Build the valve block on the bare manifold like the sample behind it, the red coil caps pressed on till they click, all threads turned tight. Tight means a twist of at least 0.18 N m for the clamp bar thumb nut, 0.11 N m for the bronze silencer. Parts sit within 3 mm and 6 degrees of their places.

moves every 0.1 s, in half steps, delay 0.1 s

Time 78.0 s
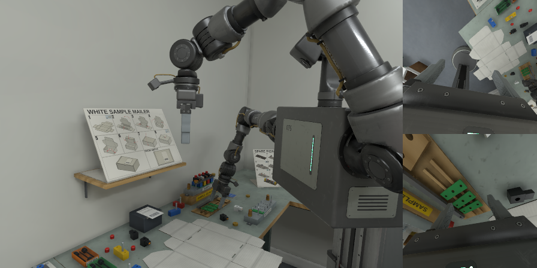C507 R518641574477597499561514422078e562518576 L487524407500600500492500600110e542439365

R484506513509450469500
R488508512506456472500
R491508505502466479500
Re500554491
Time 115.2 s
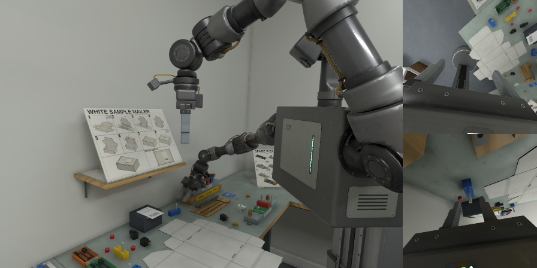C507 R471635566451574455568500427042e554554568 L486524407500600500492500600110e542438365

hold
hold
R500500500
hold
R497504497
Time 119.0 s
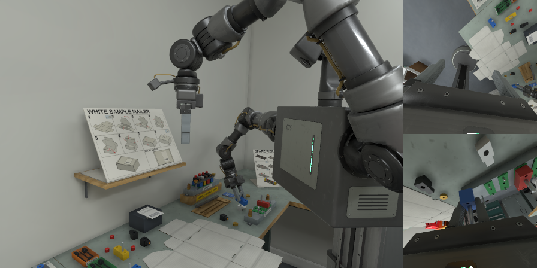C507 R563628560542581459574496567025e564517576 L487524407500600500492500600110e542438365

R583522499482464490500
R551530498489480495500
R523528497
R508516497
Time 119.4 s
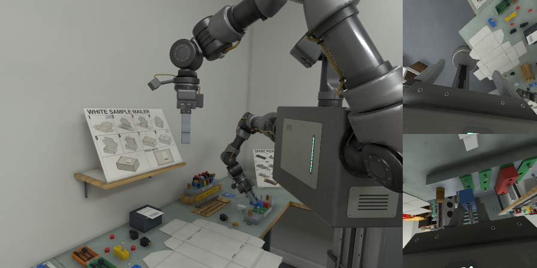C507 R578633559554574461558501582025e565525576 L487524407500600500492500600110e542438365

hold
hold
hold
hold
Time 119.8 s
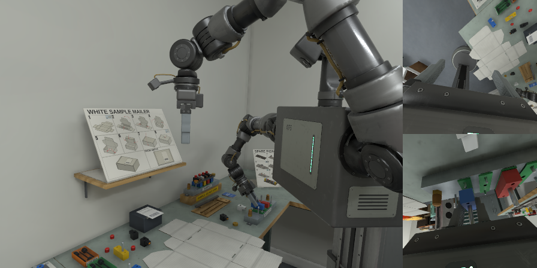C507 R579634559554574461558500582025e566526576 L487524407500600500492500600110e542438365

R500500500501500498500
R500502500501498498500
R501506498
R501508498
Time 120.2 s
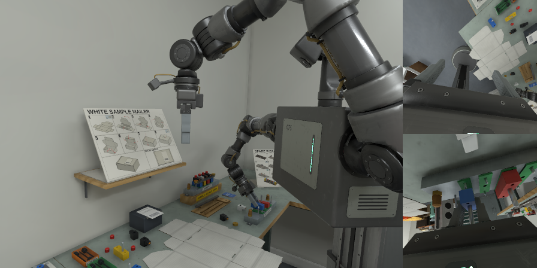C507 R579635559555574462557500582025e566527576 L487524407500600500492500600110e542438365

R501510498
R500510500
R500510500
R500512500
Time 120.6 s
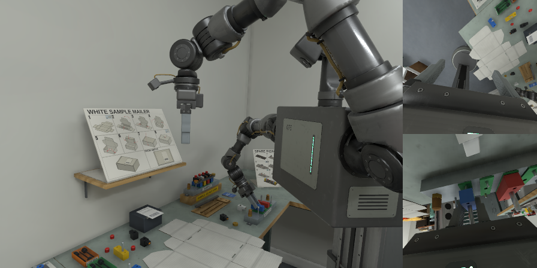C507 R579637559555574462557500582025e567530576 L487524407500600500492500600110e542438365

R500510500
R500510500
hold
R499502497
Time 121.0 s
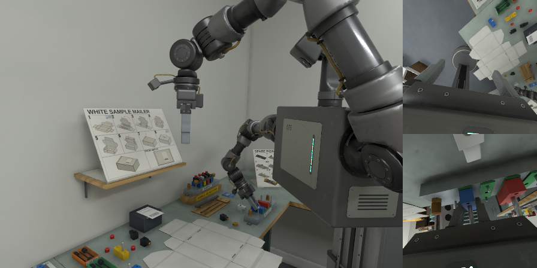C507 R579639559555574462557500582025e567533576 L487524407500600500492500600110e542438365

R501498498
hold
hold
hold
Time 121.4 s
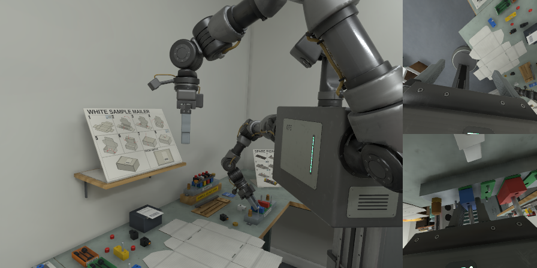C507 R579639559555574462557500582025e567532576 L487524407500600500492500600110e542438365

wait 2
R500500500500500500510
R498500499500500500506
R498500499
hold
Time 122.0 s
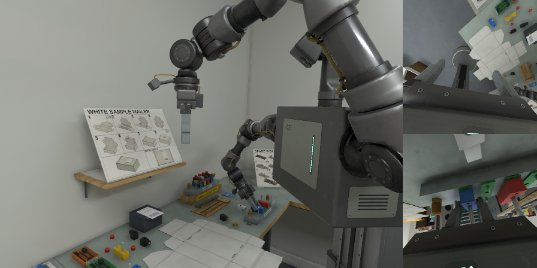C507 R579639559555574462557500582031e567532576 L487524407500600500492500600110e542438365

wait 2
R497492503
R485480509
R473464517
R465454524
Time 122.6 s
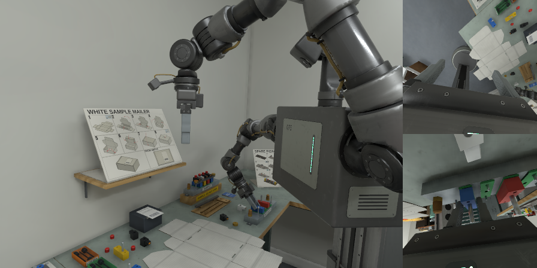C507 R577637560555574462557500582031e566530576 L487524407500600500492500600110e542438365

R466450518
R474454500499498502500
R474464474497492507511
R463474440494486513500
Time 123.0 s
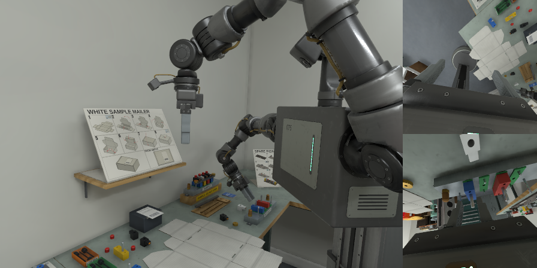C507 R570627562555575462556501583031e564522576 L487524407500600500492500600110e542438365

R447486412492480518500
R437496399490476522500
R432502396490474524500
R429502397492472523500
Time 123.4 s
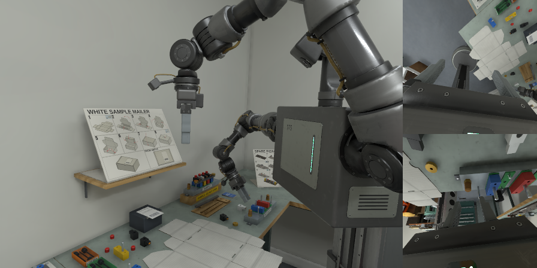C507 R559625544550580466542512590042e564524576 L487524407500600500492500600110e542438365

R428502399492472523500
R427502403492474523500e471590481
R431502409494474519500e449570476
R432502416495474517500e429548472
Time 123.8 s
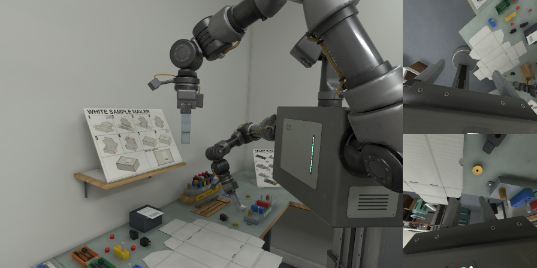C507 R543625524542586471520522595042e558542573 L487524407500600500492500600110e542438365

R434502421495476517500e423528471
R430500420495476517500e417520466
R422500414496472520500e402520453
R413500408496468520500e393520440
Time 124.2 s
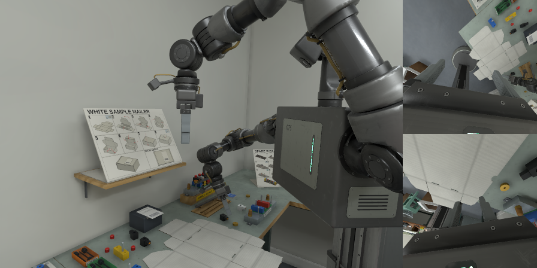C507 R529626507536590476499527596042e539548565 L487524407500600500492500600110e542438365

R410502406496468520500e388508432
R409502408498468519500e385488424
R407500412498468519500e389472419
R407500414498468519500e394458413
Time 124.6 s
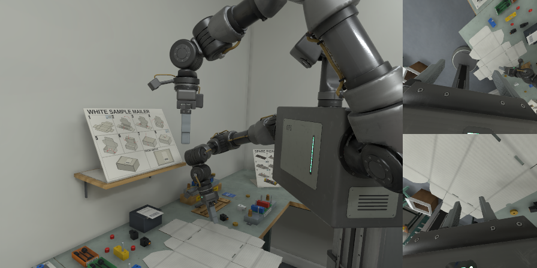C507 R510626488528594482473526592042e515546549 L487524407500600500492500600110e542438365

R406500416500468520500e401448407
R402500418500466520500e408444399
R399500421501466518500e423462395
R398500423502468516500e439480395
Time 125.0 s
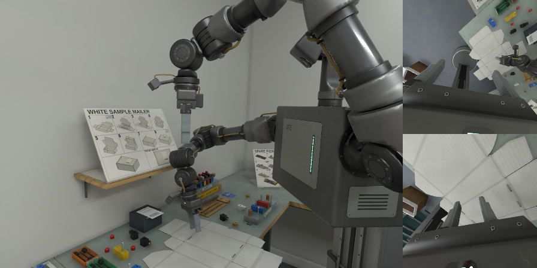C507 R490626471519597487448521583042e496536528 L487524407500600500492500600110e542438365

R400500424504468517500
R398500428504466517500
R397500427504466515500
R396502429504466515500
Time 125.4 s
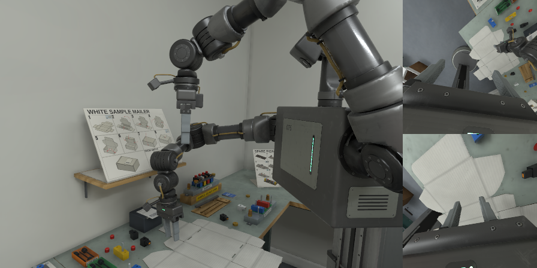C507 R468626455511599493427512568042e486534505 L487524407500600500492500600110e542438365

R395506431504466515500
R402516440505470513500
R417526451506474511500
R443534466504482506500
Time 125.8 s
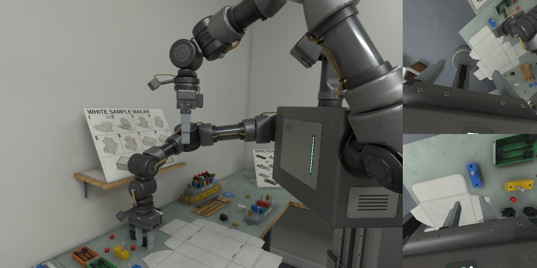C507 R446628442503600499413503549042e484534479 L487524407500600500492500600110e542438365

R470534483501492503500
R493526497501498503500
hold
R502504501
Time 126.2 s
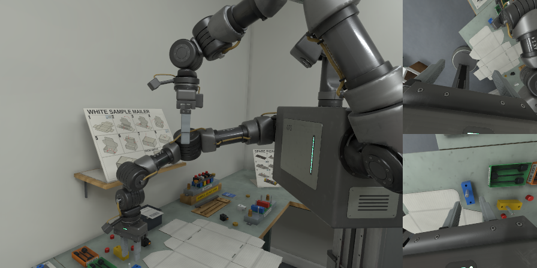C507 R440634438500600501410500544042e485538470 L487524407500600500492500600110e542438365

hold
hold
hold
R502504501
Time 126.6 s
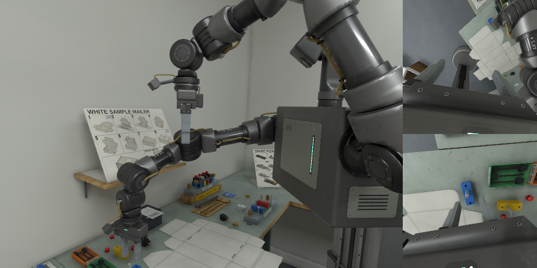C507 R440634438500600501410499544042e485538470 L487524407500600500492500600110e542438365

R504516500498498499500
R506532496
R504552495
R502564496
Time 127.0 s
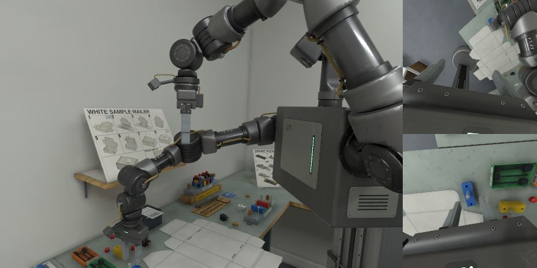C507 R441639438500600500410500543042e486542468 L487524407500600500492500600110e542438365

R501558498
R500540500
R500520500
R500506500500500500477
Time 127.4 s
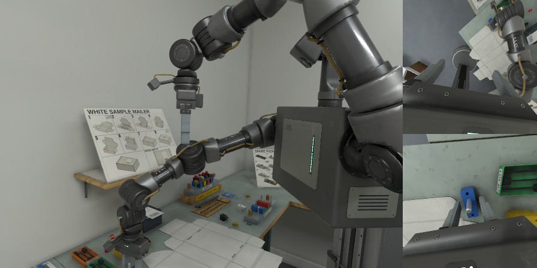C507 R441649438500600500410500543042e490550462 L487524407500600500492500600110e542438365

hold
R500500500
hold
hold
